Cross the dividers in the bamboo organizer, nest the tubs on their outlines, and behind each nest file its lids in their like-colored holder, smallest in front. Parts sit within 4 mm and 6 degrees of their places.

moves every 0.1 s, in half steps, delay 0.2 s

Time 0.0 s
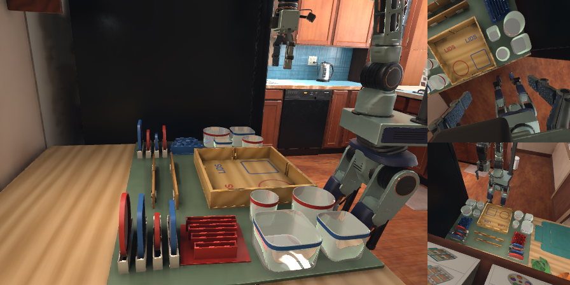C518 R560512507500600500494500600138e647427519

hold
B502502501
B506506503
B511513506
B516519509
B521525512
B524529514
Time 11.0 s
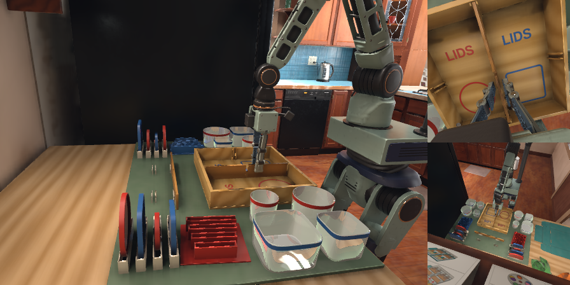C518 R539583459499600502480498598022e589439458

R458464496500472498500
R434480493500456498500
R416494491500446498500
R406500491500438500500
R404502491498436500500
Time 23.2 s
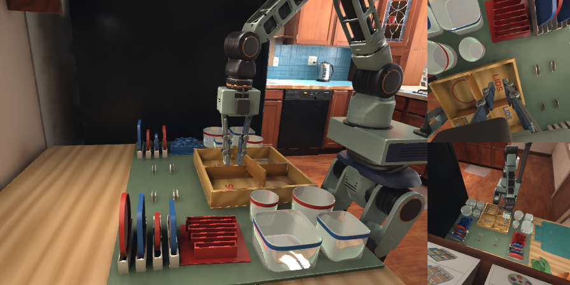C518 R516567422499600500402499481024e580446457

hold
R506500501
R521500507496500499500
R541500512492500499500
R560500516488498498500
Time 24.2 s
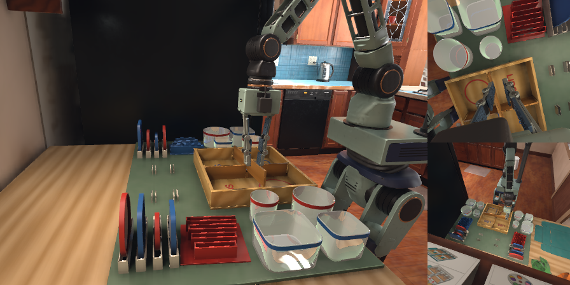C518 R534568426500599489402498481024e590437466

R503534496
R501530496
R502516498
hold
R500500500
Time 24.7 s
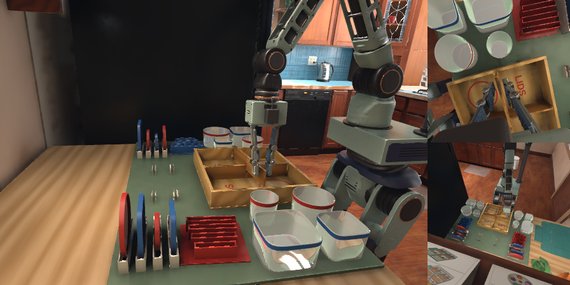C518 R537576426501599488402498480024e586440463

hold
R500500500500500500476
hold
hold
hold
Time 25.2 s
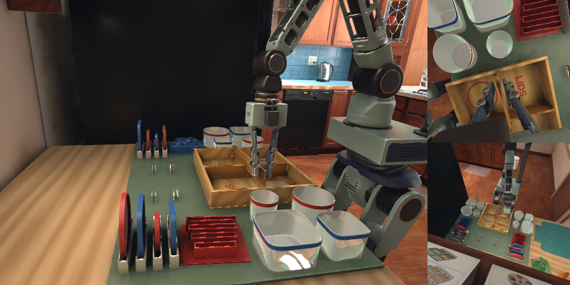C518 R537576426501599488402498480017e586440463

R500500500
hold
R500502500
R500506500502500500500
R502510498504500501500
R502514498506500499500
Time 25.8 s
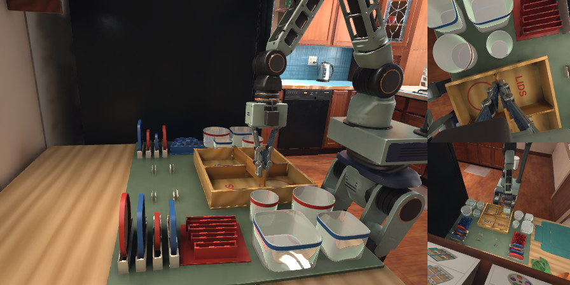C518 R537576426501599488402498480005e586440463

R502518498508498499500
R502524498510498501500
R502526498510500501500
R502524498
hold
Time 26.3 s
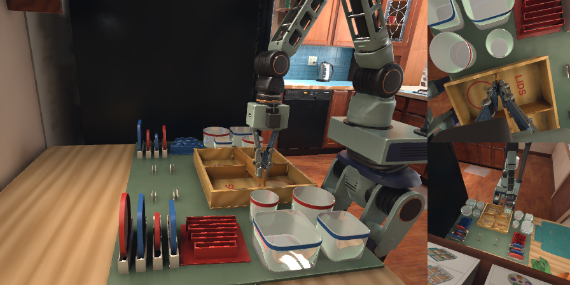C518 R537577426499600495402498480006e587441459

hold
R504518501
R506520501
R508520501
hold
R508518501
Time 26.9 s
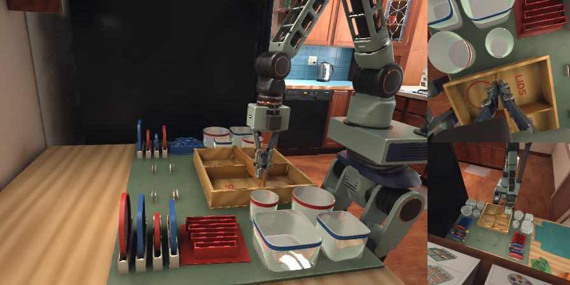C518 R537577426499600495402498480005e587441458

hold
hold
R510518501
hold
R512518502
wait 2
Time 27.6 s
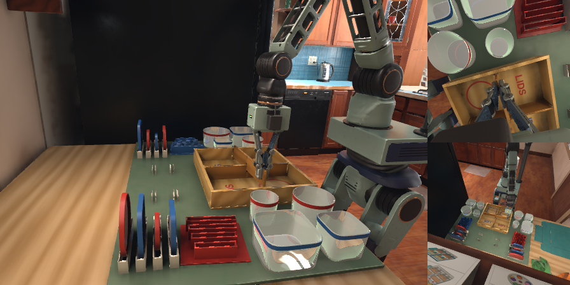C518 R537577426498600495402497480005e587440458

R514518502
R516518502
hold
R518518502
hold
hold
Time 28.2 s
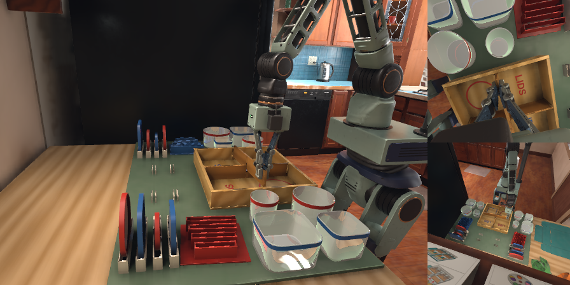C518 R537577426498600495402497480005e588440459

hold
hold
R508506501
R504506501501500496500
R500506500
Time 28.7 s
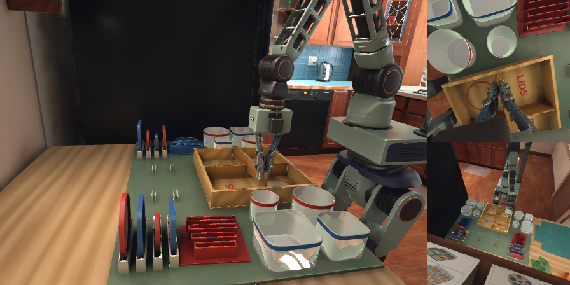C518 R538579426498600496402497480005e587441458

R496504499502500498500
R496506499
R496508499504500501500
R498510500506500501500
R498512500506500503500
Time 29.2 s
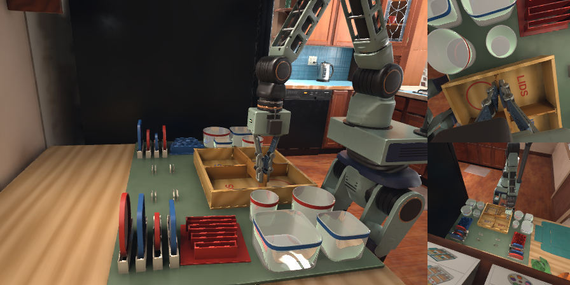C518 R538580426500600497402499480005e585442456

R498512500506500503500
R498512500508500503500
R498510498
R498508498506500501500
R498506498
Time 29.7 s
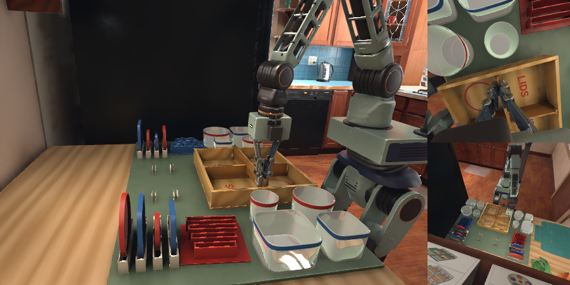C518 R538584425498600503402499480005e585444451

hold
hold
hold
R498508500
R500514500498500502500
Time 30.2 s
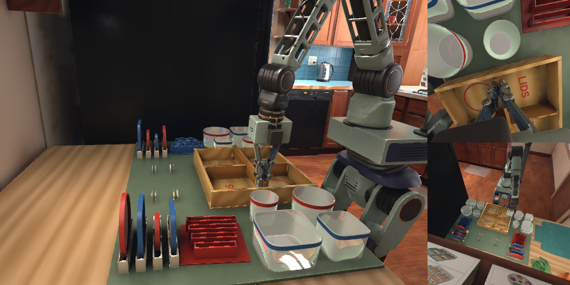C518 R538584425498600505402500479005e584445450

R500516500
R500512500498500500500
hold
hold
hold
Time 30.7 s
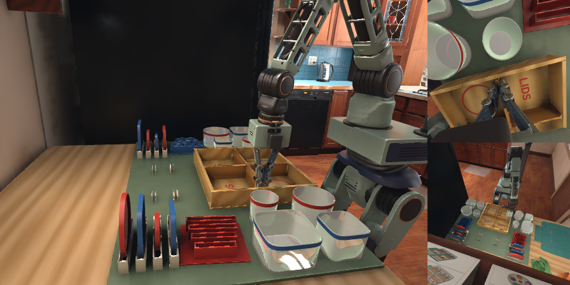C518 R538588425498600504402499479005e583446450

R500500500500500500540
R500500500500500500540
R500500500500500500540
R500502500500500500540
R500502500500500500540
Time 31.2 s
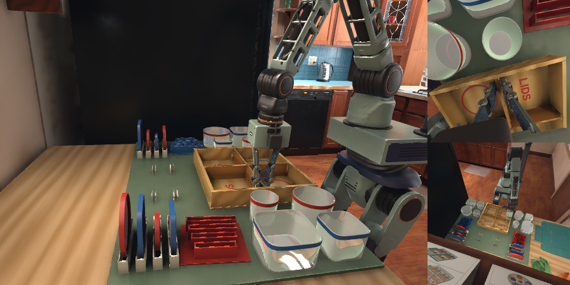C518 R538588425498600504402499479030e583446450

R500500500500500500540
R500500500500500500540
R500500500500500500540
R500500500500500500540
R500500500500500500528
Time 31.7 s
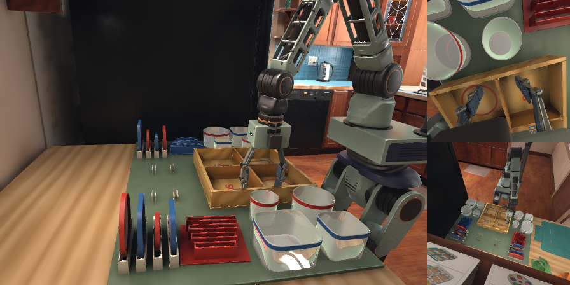C518 R538588425498600504402499479101e582446450

hold
hold
R500490498
R501470496
R503456478
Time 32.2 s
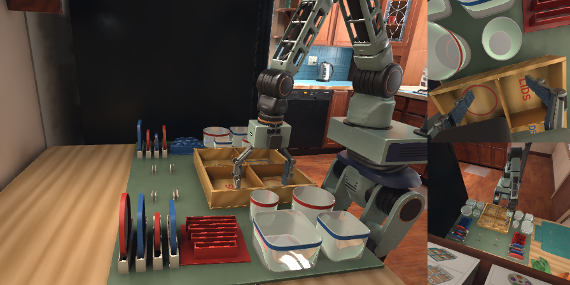C518 R538587425498600504402499479129e583446450

R503454448498502500500
R504462414
R507474392498502500500
R507486378
R507494374498502500500
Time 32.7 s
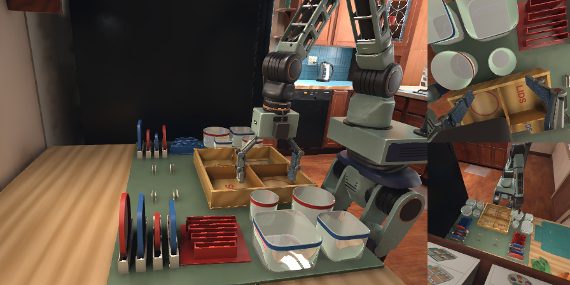C518 R539576404498600502402499481129e588444446

R507498376496502499500
R506500380
R505500402496500499500
R504500428e501526464
R502500458e505514476
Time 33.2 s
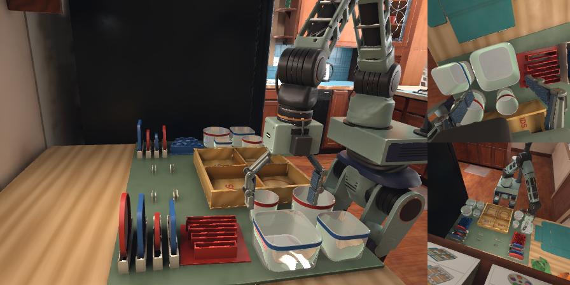C518 R540575375499600501402499482129e586454431

R502500484
hold
hold
hold
R500512500
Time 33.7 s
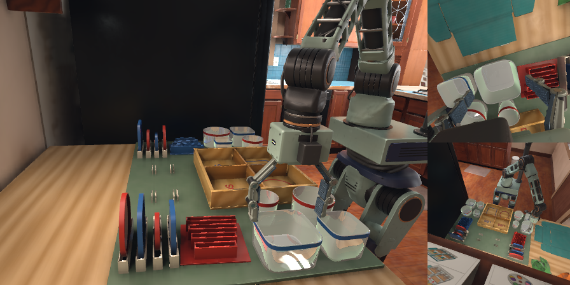C518 R541575370499600500402499482129e586456428

R502524500
R502528502500498500500
R500524500
R500514500
R500506500
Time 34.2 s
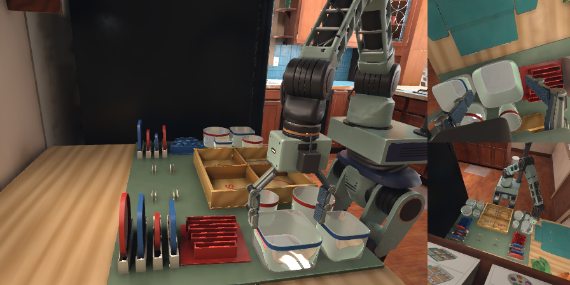C518 R541581370499600500402499481129e585458426

R500500500500500502500
hold
hold
R500500500500500500481
hold
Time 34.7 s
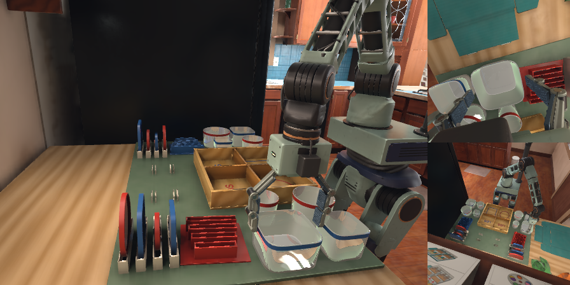C518 R541581370498600500402498481129e585458426

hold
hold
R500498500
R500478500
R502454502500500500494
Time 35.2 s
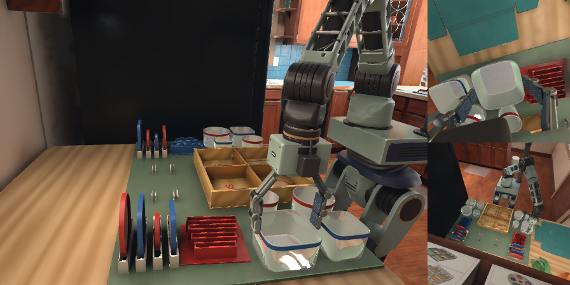C518 R541581370498600500402498481115e585458426

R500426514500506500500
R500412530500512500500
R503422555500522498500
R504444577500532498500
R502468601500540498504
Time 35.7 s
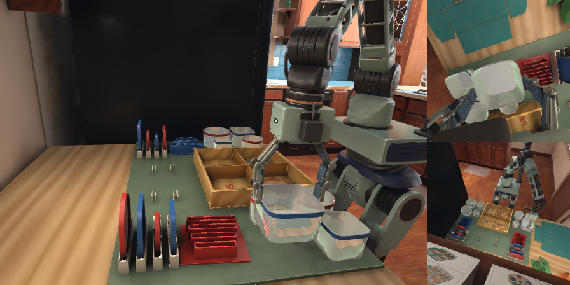C518 R541563377498600499401498490116e591448435

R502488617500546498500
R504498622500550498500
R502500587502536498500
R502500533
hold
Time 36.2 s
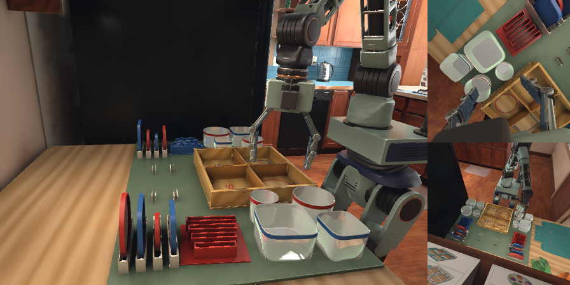C518 R542558405498600499404499529110e599437450

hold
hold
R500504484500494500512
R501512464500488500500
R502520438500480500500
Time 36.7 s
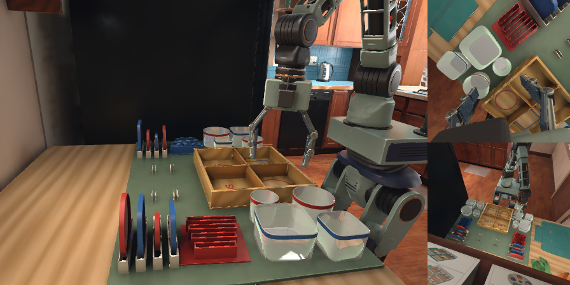C518 R542559404499600500404499528110e599437449

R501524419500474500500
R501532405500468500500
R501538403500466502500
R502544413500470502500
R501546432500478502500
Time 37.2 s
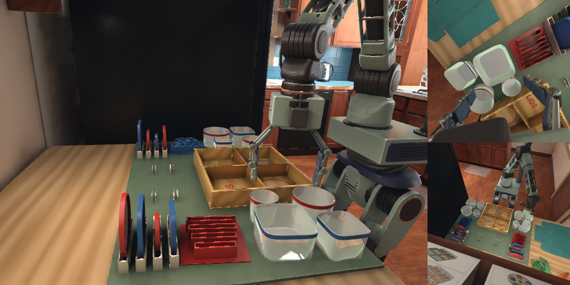C518 R542567382499600500400499503122e591447437

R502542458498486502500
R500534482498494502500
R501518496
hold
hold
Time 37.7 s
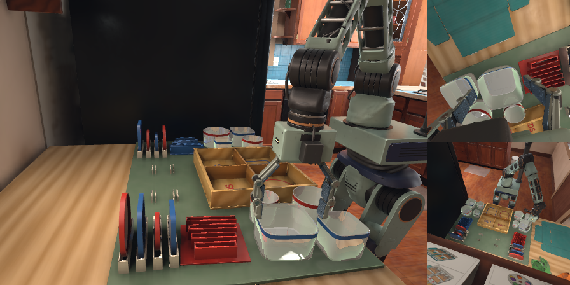C518 R543576372498600500400498491122e587455429

hold
R498506518
R495512534
R494514546
R495516550
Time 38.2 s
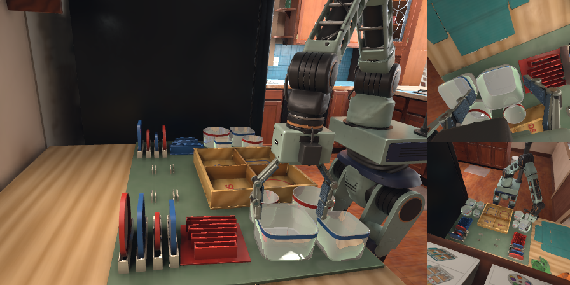C518 R542578377498600500400498491122e587454430

R495520536
R497520520
R501512506502500498500
R500504502
hold
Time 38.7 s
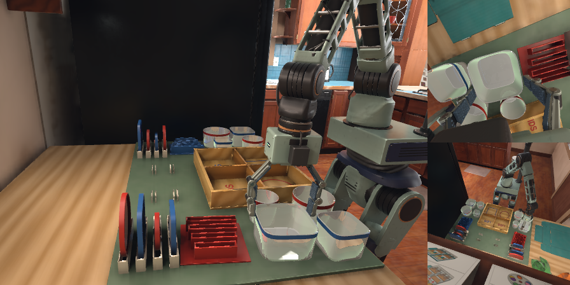C518 R542582383499600500400499491122e585453433

hold
R500500500500500500487
hold
hold
hold
R500496500
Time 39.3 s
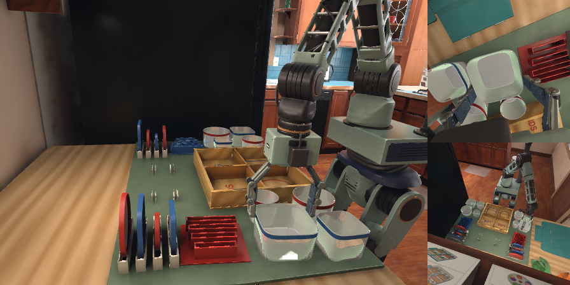C518 R541582383499600500400499491115e585453433

R500476500500500500493
R500448500500500500504
R500416502500502500500
R501394510500504500500
R504398531500512500500
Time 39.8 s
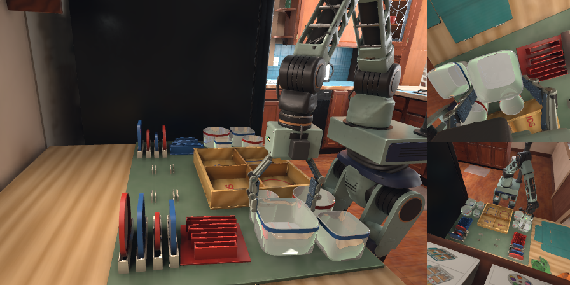C518 R541571383498600500400498492115e589448437

R507420555500524500500
R508452588500538498500
R509474612500548498500
R511490625500552498500
R510496631502556498500
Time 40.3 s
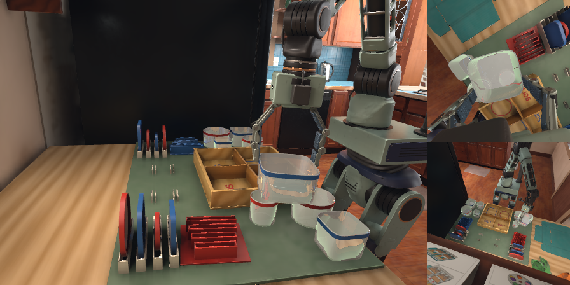C518 R543553399498600500401498515115e600436452

R510500631502556498500
R512500631502556500500
R512500633502556500500
R512500633500556500500
R510502631500556498500
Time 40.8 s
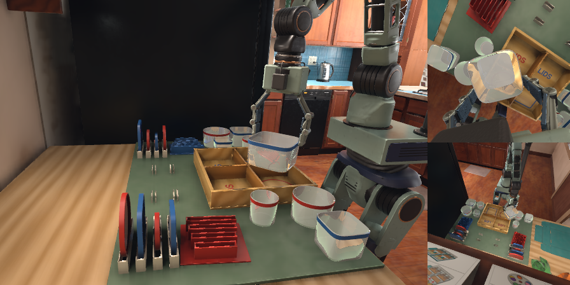C518 R546552435498600500422499563115e612429467

R511504629502556498500
R511512625502554498500
R510522618502550500500
R506534592502538500500
R502544557502524500500
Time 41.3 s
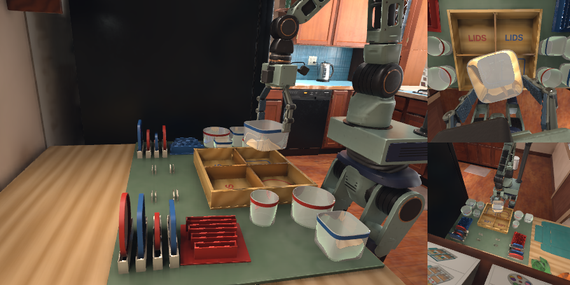C518 R550554470499600500465500594115e618427475

R500550526504510501500
R499546508
R500526500502500500500
hold
R500500500
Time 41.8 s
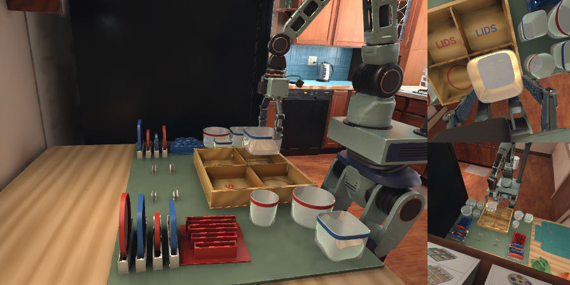C518 R551566481499600501480499598115e609429473

hold
hold
hold
R500522500
R502544500e460514482
